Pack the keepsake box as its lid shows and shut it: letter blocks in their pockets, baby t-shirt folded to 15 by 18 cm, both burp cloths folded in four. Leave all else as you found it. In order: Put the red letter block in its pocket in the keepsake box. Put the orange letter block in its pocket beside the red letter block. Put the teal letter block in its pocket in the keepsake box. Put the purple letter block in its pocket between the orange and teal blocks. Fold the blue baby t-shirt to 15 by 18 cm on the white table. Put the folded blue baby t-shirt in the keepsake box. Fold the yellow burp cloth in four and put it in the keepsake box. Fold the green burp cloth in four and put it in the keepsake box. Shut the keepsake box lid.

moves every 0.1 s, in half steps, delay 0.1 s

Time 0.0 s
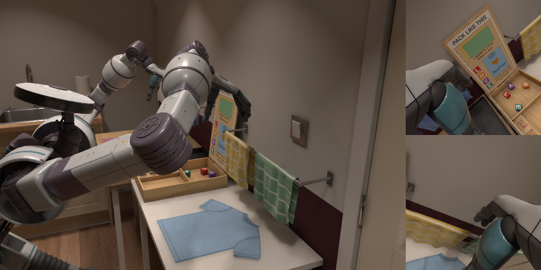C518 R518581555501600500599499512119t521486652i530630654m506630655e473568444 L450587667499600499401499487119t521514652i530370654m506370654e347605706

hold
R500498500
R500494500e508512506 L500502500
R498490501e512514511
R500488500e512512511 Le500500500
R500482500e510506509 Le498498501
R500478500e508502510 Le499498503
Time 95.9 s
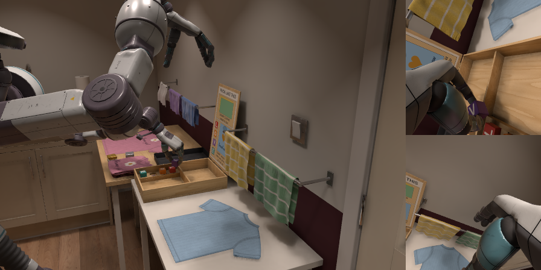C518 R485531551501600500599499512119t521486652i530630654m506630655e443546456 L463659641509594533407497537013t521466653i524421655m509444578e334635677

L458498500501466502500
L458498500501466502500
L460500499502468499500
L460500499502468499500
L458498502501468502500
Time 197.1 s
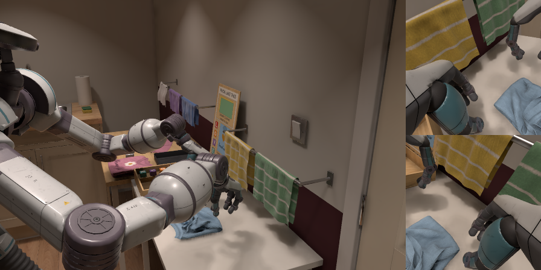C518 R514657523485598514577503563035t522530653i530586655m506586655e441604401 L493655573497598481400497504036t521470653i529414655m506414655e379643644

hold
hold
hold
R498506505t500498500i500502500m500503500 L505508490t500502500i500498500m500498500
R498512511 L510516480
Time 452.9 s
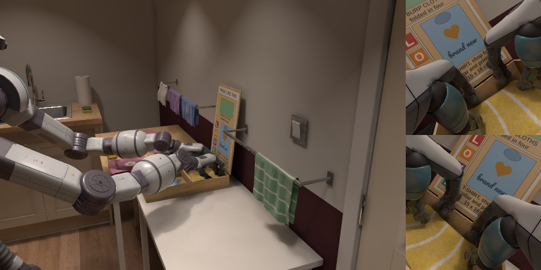C518 R510673628538587531572451550023t521537653i530579655m506582655e408629502 L500674652549587501413549492023t521464653i530420654m506421654e337647664

R500492500m500501501 L499490498
R498484501 L497484499
R496476499m500497499 L495478498
R490470497m500496499 L490470497
R487462494 L485464494
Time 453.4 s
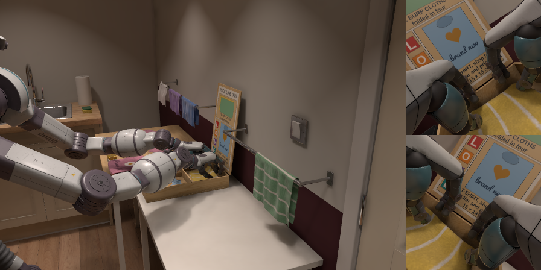C518 R510670628538587531572451550024t521537653i530579655m506583655e409629501 L499671652549587501413549492023t521464653i530421654m506421654e337647665

R483454489 L483456489e491486518
R481448483m500499500 L481448483
R479442471e515484452 L479440476
R476436462e516482443 L474438469
R478432448e515480433 L475432458
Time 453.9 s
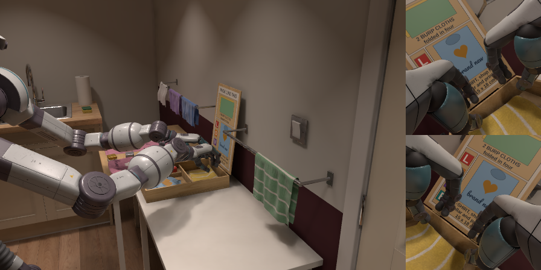C518 R506659625538587531572451550022t521537653i530579655m506579655e411627492 L495660649549587501413549492023t521464653i530421654m506421654e335644669

R478434438 L475432447
R486434424 L481436434
R494438415 L488440428
R500444409e508470413 L495444424
R506450407499500503500e505466411 L502448421
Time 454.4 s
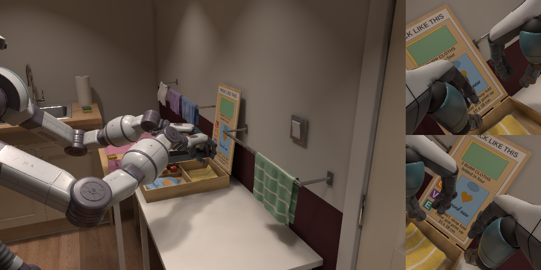C518 R501640607538587531572451550022t521537653i530579655m506579655e414622472 L489641634549587501413549492023t521464653i530421654m506421654e337644667

R512454407e503466416 L508454419
R516458412e499468424 L510458425
R517468422e496472434 L512468437
R516476442e496476451 L513476451
R510488469 L508490474
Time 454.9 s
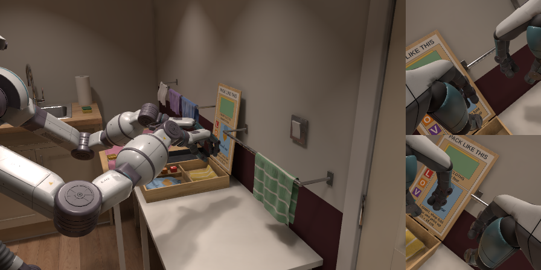C518 R503629584538588530572452550022t521537653i530579655m506579655e414614451 L491630614549587501413549492023t521464653i530421654m506421654e349646658

hold
L499502503
hold
hold
hold
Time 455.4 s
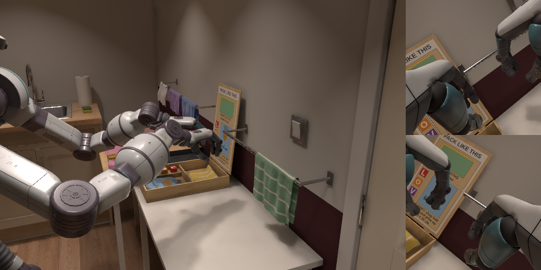C518 R505627580537588530572452550022t521537653i530579655m506579655e414613448 L491628611549587501413549492023t521464653i530421654m506421654e351646656

R499500498
hold
hold
R506496481502502499500t500499500i500501500m500501500 L505494483500498500500t500501500i500498500m500498500
R515488457t500495500i500505500m500505500 L513488464499496498500t500505500i500495500m500495500
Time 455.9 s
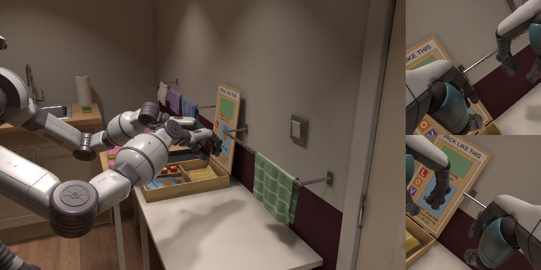C518 R505627580537588530572452550022t521537653i530579655m506579655e414613448 L491628611549587501413549492023t521464653i530421654m506421654e351646656

R522480431501504497500t500492500i500508500m500508500 L519480440501496497500t500508500i500492500m500492500
R528476416502506495500t500492500i500508500m500508500e485484444 L522476429501494496500t500507500i500493500m500493500
R529476412503506497500e483482440 L524474424501494496500
R529474412503506497500m500502500e482482443 L525476426501494496500
R529474414503506497500e481482445 L526474428502492495500
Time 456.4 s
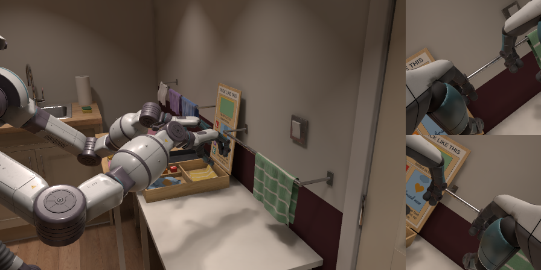C518 R511622560541586530573449545040t521528653i530588655m506588655e410610436 L497623594551586503415551488039t521472653i530412654m506412654e361648644

R529476414501508496500e480482448 L525476426502492495500
R531478413502508495500e478486450 L526476423501494496500e547492439
R533478412504506492500e475490452 L529478420501496496500e547488439
R535482412505504490500e473492452 L533478419502496495500e547488435
R537484413506504487500e474496456 L535480418502494495500e545488429
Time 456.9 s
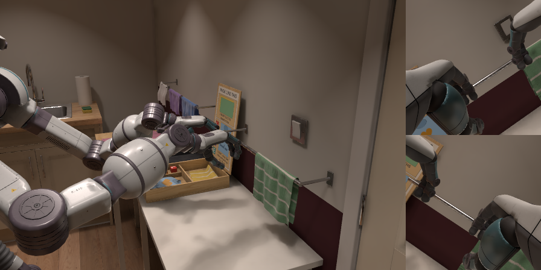C518 R519616540547583530573445540040t521528653i530588655m506588655e405606422 L504617577554584506418554484040t521472653i530412654m506412654e374646628

R537484413506504487500e474496460 L537478417502494493500e548470449
R537482413506504487500e474496462 L538478419502496493500e555444481
R536482415504506488500e476496466 L536480422502496493500e554438485
R537486417504506488500e477498470 L535482424501496496500e548454460
R541484416506504487500e481496475 L539478423501496496500e542466437
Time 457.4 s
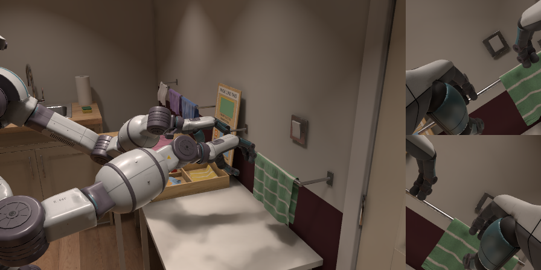C518 R530611515557575532567434534040t521528653i530588655m506588655e398604412 L514611553558581511422559481040t521472653i530412654m506412654e388636617

R543484415506504487500e484494478 L545474423501498496500e538468427
R547480422506504485500e491494486 L553472428501498496500e537462430
R549478434507502483500e498494494 L561468437502500493500e538454434
R557484444506500481500 L568472447e536448439
R562492453507500483500 L574482457501500496500e531450443
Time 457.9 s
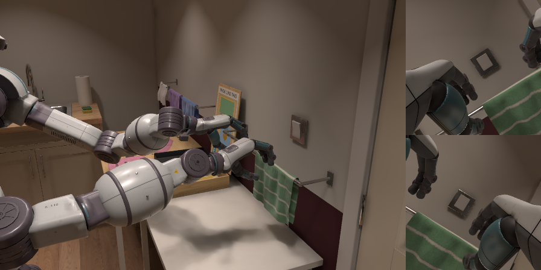C518 R543605495568565534559424528040t521528653i530588655m506588655e395602407 L528603535561578513424562480040t521472653i530412654m506412654e399626599

R563508474504500488500 L566504477501500496500e522458467
R557524495 L554530496e516466499
R544526510 L538534512e508478512
R530520513 L524528515e503492508
R515510507 L511516509
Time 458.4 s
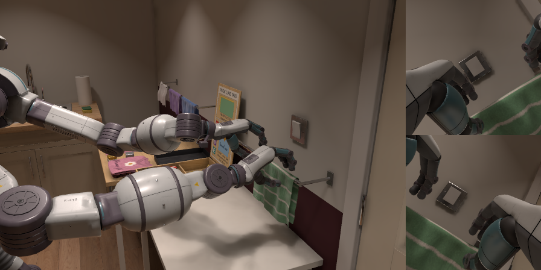C518 R557609491572560536553420527040t521528653i530588655m506588655e401599414 L543607531562577514426564480040t521472653i530412654m506412654e405615591

hold
hold
hold
hold
hold
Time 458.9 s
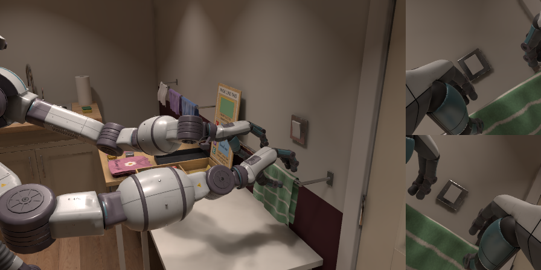C518 R558609491572559536553420527040t521528653i530588655m506588655e403599416 L543608531563577514426564480040t521472653i530412654m506412654e404615592

R501500502 L501500502
L501500502
hold
R500500500
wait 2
R510506505 L508512504
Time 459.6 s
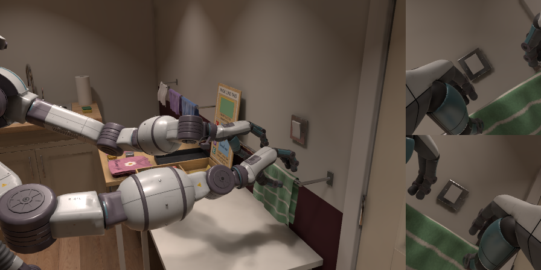C518 R558609492572559536553420527040t521528653i530588655m506588655e403599416 L544608532563577514426564480040t521472653i530412654m506412654e404615592

R522514509 L515522506
R527518512 L520530508
R527520512 L520528508
R526518508 L519526506
R524516509 L517522505
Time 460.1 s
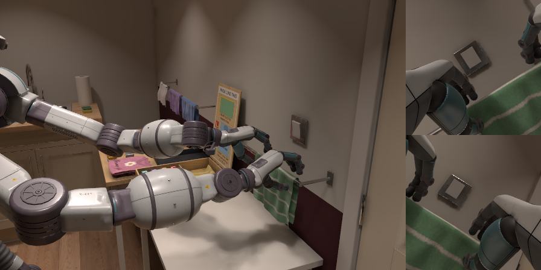C518 R564613494572559536553420527040t521528653i530588655m506588655e407598421 L548614534562577514426564480040t521472653i530412654m506412654e404615591

R515510506 L510514503
hold
R500498500
hold
hold
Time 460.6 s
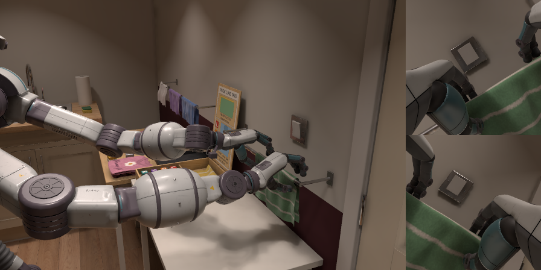C518 R567615495572559536553420527040t521528653i530588655m506588655e409597425 L550617534563577514426564480040t521472653i530412654m506412654e404615590

hold
hold
L499498498
hold
hold
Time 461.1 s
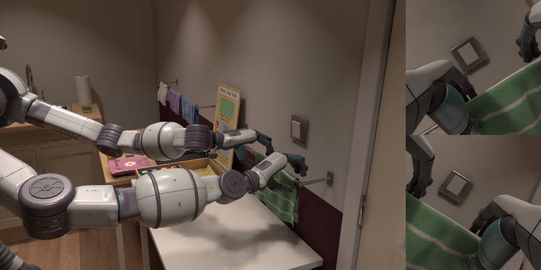C518 R567615495572560536553420527040t521528653i530588655m506588655e409597425 L549617534563577514426564480040t521472653i530412654m506412654e404615590

hold
hold
Rt500503500i500497500m500497500 Lt500496500i500503500m500503500
Rt500505500i500495500m500495500 Lt500495500i500504500m500504500
Ri500495500m500495500 Lt500495500i500504500m500504500
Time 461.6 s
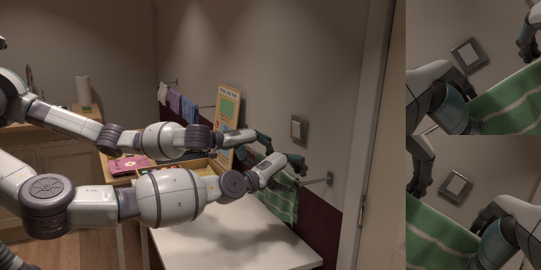C518 R567615495572559536553420527038t521529653i530587655m506587655e409597425 L549617534563577514426564480037t521470653i530413654m506413654e404615590

Rt500504500i500495500m500495500 Lt500496500i500504500m500504500
Rt500503500i500495500m500495500 Lt500497500i500504500m500504500
Rt500503500i500495500m500495500 Lt500497500i500504500m500504500
Rt500503500i500495500m500495500 Lt500497500i500504500m500504500
Rt500504500i500495500m500495500 Lt500497500i500504500m500504500
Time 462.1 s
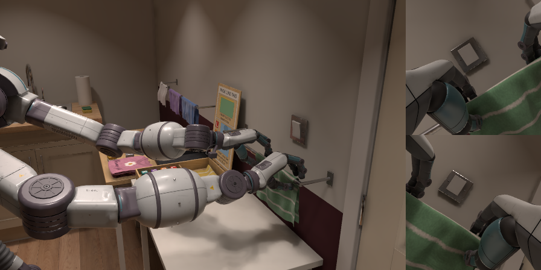C518 R567615495572559536553420527024t521534653i530579655m506579655e409597425 L549617534563577514426564480025t521465653i530420654m506419654e404615590

Rt500504500i500495500m500495500 Lt500496500i500505500m500505500
Rt500504500i500494500m500494500 Lt500496500i500505500m500505500
Rt500504500i500494500m500494500 Lt500496500i500505500m500505500
Rt500504500i500494500m500494500 Lt500496500i500505500m500505500
Rt500504500i500494500m500494500 Lt500496500i500505500m500505500
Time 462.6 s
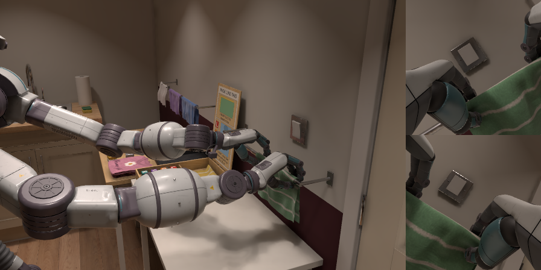C518 R567615495572559536553420527011t522539653i530571655m506571655e409597425 L549617534563577514426564480013t522460653i530426655m506426654e404615590

Rt500504500i500494500m500494500 Lt500496500i500506500m500505500
Rt500504500i500492499m500494500 Lt500496500i500507499m500505500
Rt499505500i499496498m500495499 Lt500495500i500504499m500505500
Rt500506500i499496498m500496499 Lt500495500i500503499m500505500
Rt500504499i499491497 Lt500494500m500506500
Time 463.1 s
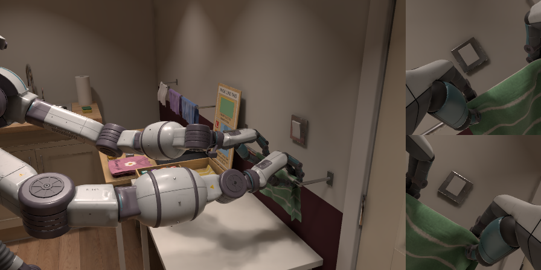C518 R567614495572560536553420527002t521544654i530569656m505563655e409597425 L549616534563577514426564480004t522455654i530429656m506433655e404615590

Rt500507498i500488497m501496498 Lt500493499m500506499
Rt501510496i499486496m501495497 Lt500496499i500505499m500503499
Lt500491497i500508498m501505497
Ri499485495 Lt500488496i500511497m501506497
Lt501486496i499512497m501507497
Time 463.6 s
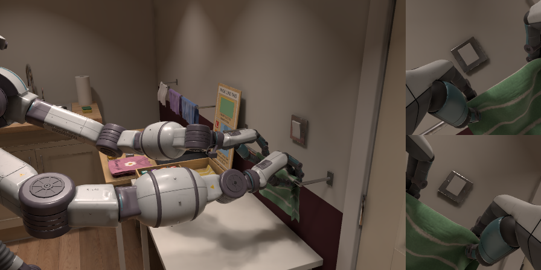C518 R567614495572559536553420527000t522545653i530568656m506562654e410597426 L550617534562577514426564480002t522454654i530429656m505435656e404615590

L499500498i499511496
hold
hold
L499500498
hold
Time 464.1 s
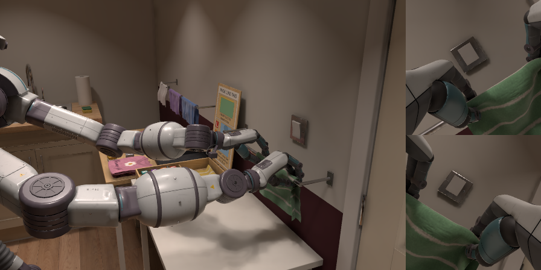C518 R567614495572559536553420526000t522544653i531568656m506562654e410597426 L550617534562577514426564480000t522453654i530430655m506436656e404615589

hold
hold
hold
hold
hold
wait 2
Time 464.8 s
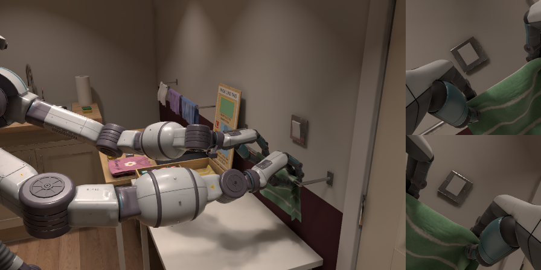C518 R567614495572559536553420526000t522544653i531568656m506562654e410597426 L550617534562577514426564480000t522453654i530430655m506436656e404615589

R495502498 L497496497e504490511
R495500498 L497494497e506484517
R493498498 L497492497e506484517
R492498496 L495492498e504488511
R490496497 L495490498
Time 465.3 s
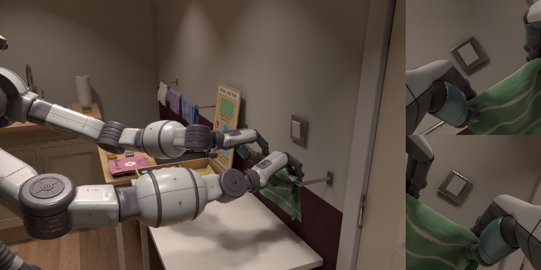C518 R567614495572560536554420526000t522544653i531568656m506562654e409597425 L550617534562577514426564480001t522454654i530430655m506436656e405613592

R490494495 L494488496
R488492496 L492486496
R488490496 L490484495
R485488494 L490482495
L488482496
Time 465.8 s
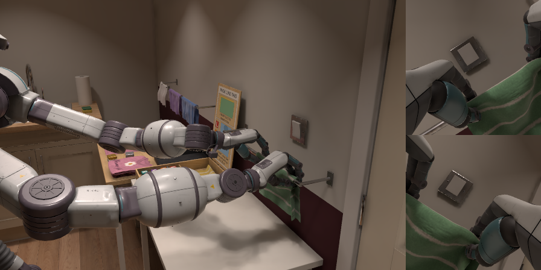C518 R567614495572560536554420527000t522544653i531568656m506562654e409597425 L550617534562577514425564480001t522454654i530430655m506436656e406612592

R483488495 L487480494
R483486493 L485478494
R481486494 L485476493
R480484492 L483476493
R478484493 L483474493
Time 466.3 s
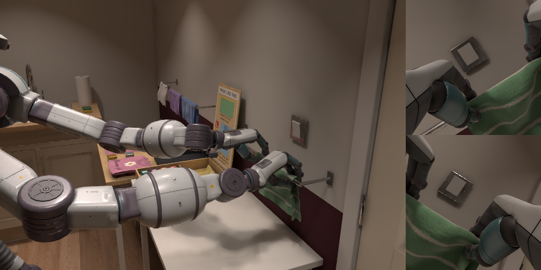C518 R566614495572560536554420527001t522543653i531569657m506562654e408597424 L550617534562577514425563480001t522454654i530430655m506436656e406612593

R478484493 L482472491
R478484491 L480470492
R478482491m500495498 L480470490
R478482491 L478468491
R476482491
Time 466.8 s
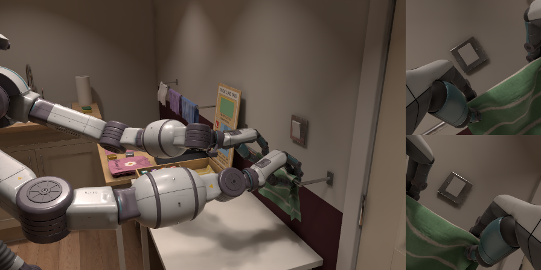C518 R566613495571560536554420527004t522542654i531570657m506563655e408598423 L549616534562578514425563480002t522455655i530429656m506435657e406612593

R475480490 L477466489
R475480490 L475466490
R475480490 L475464490
R473480490 L475464490
R473480490 L475464488t500484495
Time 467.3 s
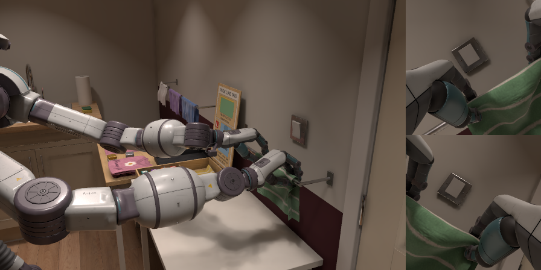C518 R565613495571560536554420527007t522541654i531571657m505565657e407598422 L549616534561578514425563480006t522456655i530427656m505432658e405612593

R473480490 L475464488
R473478490 L475464488
hold
hold
hold
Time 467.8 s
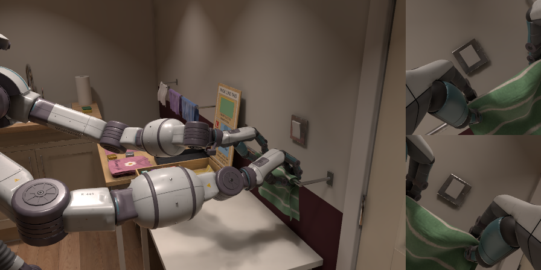C518 R564612494571560536554420527009t522540654i531572657m505568658e406598421 L548615534561578514425563480009t522458655i530426656m505430659e405612593

hold
hold
L476468487
hold
hold
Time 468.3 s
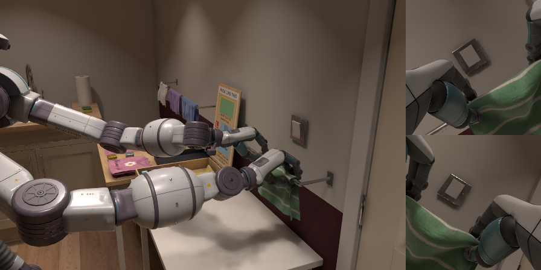C518 R564612494571560536554420527009t522540654i531572657m505568658e406598421 L548615534561578514425563480009t522458655i530426656m505430659e405612593

hold
hold
hold
hold
hold
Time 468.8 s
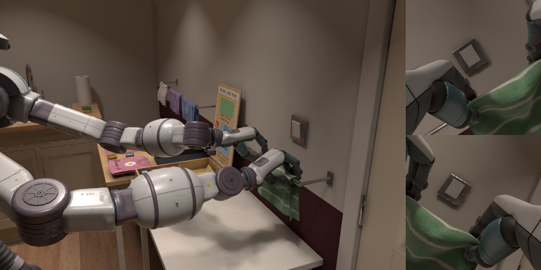C518 R564612494571560536554420527009t522540654i531572657m505568658e406598421 L548615534561578514425563480009t522458655i530426656m505430659e405612593

hold
hold
R475480490 L476466487
L475464488
R473478490 L474464486
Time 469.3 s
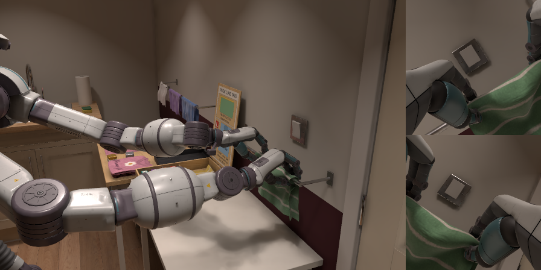C518 R564612494571560536554420527010t522540654i531572657m505568658e406598420 L548615534561578514425563480010t522458655i530426657m505430659e405612593

R473478490 L474464486
R473478488 L474464486
L474464486
R480486490 L477474489
R494502494t500510497i499492497
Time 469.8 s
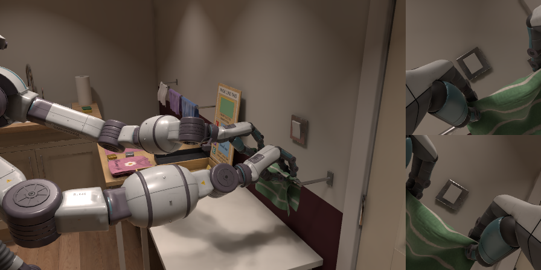C518 R560608492572559536553419526000t522543653i530563655m505563656e405598419 L544609531563577513426564480000t522452654i530432655m506436656e405612593

R505504502t500512497i499491497 L508504504
R505502502 L508500504
R498496501 L498492501
R496496499 L495492498
R497496499 L497494499
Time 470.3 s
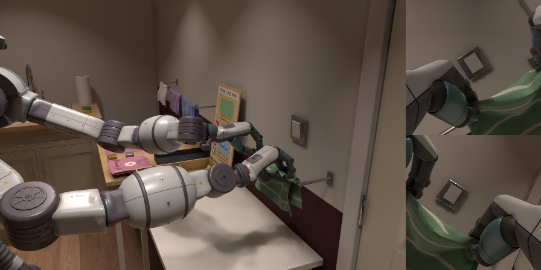C518 R559609492572560536553420527000t521543654i530563655m506561655e404598417 L544609532562577514426564480000t522452654i530432655m506436656e405612594

L500498500
R500498500 L500498500
hold
hold
hold
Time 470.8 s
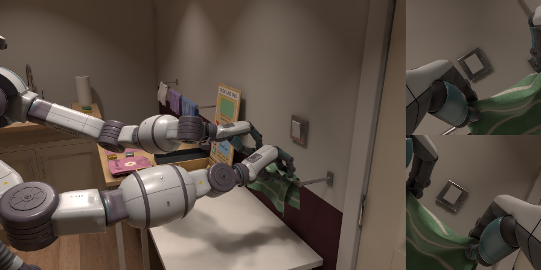C518 R559608492572560536553420527000t521543654i530562655m506561655e404598417 L544609532562577514426564480000t522452654i530432655m506436656e405612594

hold
hold
hold
R499498498
hold
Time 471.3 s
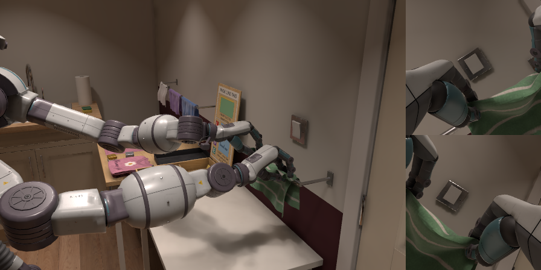C518 R559608492572560536553420527000t521543654i530562655m506561655e404598417 L544609532562577514426564480000t522452654i530432655m506436656e405612594

hold
hold
hold
hold
hold
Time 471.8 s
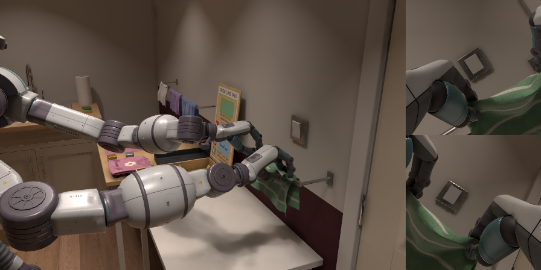C518 R559608492572560536553420527000t521543654i530562655m505561655e404598417 L544608532562577514426564480000t522452654i530432655m506436656e405612594

hold
hold
hold
hold
hold
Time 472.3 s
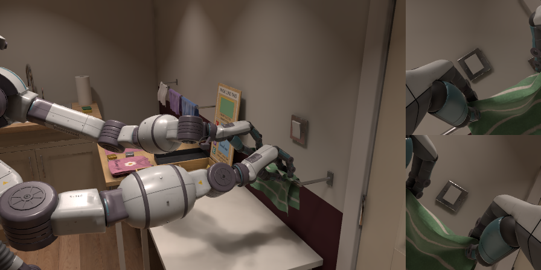C518 R559608492572559536553420527000t521543654i530562655m505561655e404598417 L544608532563577514426564480000t522452654i530432655m506436656e405612594

hold
R492492496 L492490496
R483482493499500503500t502519494i499487495m501494497 L485480493t501481494i499513496m501508496
R476468491497500510500t503528490i499481492m501491495 L475468490498500505500t503472489i499519493m501511494e503490509
R470458492494500519500t503531488i499480491m501490495 L469462490496500508500t503470488i499520492
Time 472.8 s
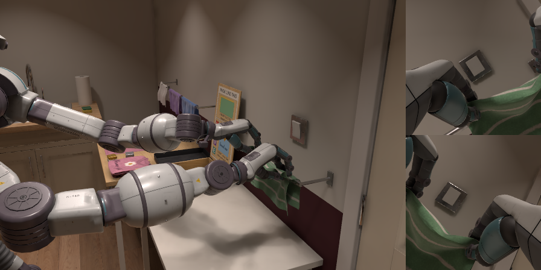C518 R557606491571561535554421527000t521543654i530562655m506561655e402597415 L542606531562577514426564480000t522452654i529432655m506436656e405612594

R467454490491500524500i500480491e496382459 L463460490497500510500t503470487i500520491m501512493
R464458489490500527500e493382467 L459466491496500512500
R461468490492502526500e488404470 L459472493496502512500t503470487m500512494
R457470492493504523500e484426474 L460476495498504511500
R450482496491506524500 L461482497498506513500
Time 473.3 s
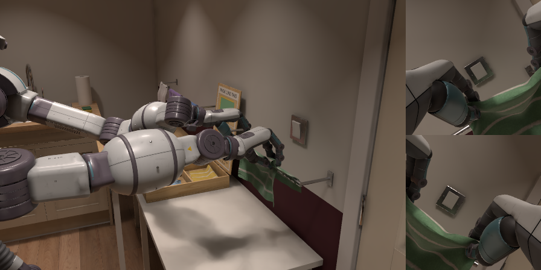C518 R549596489559575531568433531000t521544653i529562655m505561655e400573405 L532597528556582510421557479000t522451653i533435655m507437655e406610596

R450474496493506522500 L461478497496506512500
R448482497494506519500 L460484499496506512500
R449484499494506519500 L458488502496506512500
R450486503494506519500 L459490504498506511500
R451492504494506519500e488472489 L461496509498506511500e495504523
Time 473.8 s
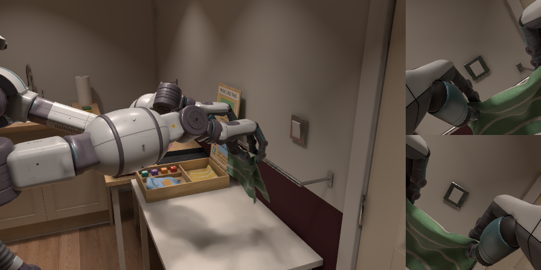C518 R533592487545587522582451530000t521544653i530562655m505561655e395565399 L520593528547588504413547482000t521450653i533435654m504437655e406611600

R449498511497508516500 L465500514497510510500e494506532
R448498516498510511500 L468500517499514509500
R450506520499512509500 L469506519499516509500
R452508521500512506500 L471506521498516507500
R453512523498512507500 L474508522498516507500
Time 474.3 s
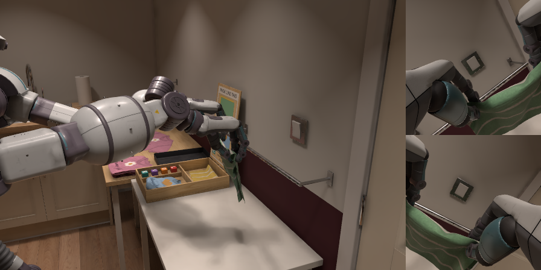C518 R519592490537592517589460523000t521544653i530562655m505561655e392561396 L510594531540592498409540492000t521450653i533435654m504437655e403613608

R453512523498512507500 L474512524498516507500
R452510525499512509500e500496500 L473512526498516507500
R452512525499512509500e500492500 L474512528499516509500
R454510525498512507500e504492505 L476512528499516509500
R455514524498512507500 L478514527498516507500
